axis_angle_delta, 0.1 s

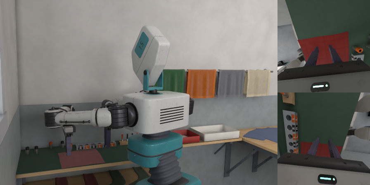R 451 22 68, 0 0 -100, -94 34 0, 40. L 532 250 48, -1 0 -100, 94 -34 0, 46. Base. Camera -870 913 609, 75 -65 -13, -65 -76 2

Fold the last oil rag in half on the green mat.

right position: 1.0 2.0 -1.1; rotation: 0.59 -0.81 0.07 0.4
left position: 0.5 1.4 -0.4; gripper: 4.3
base: 0.0 0.0 0.0
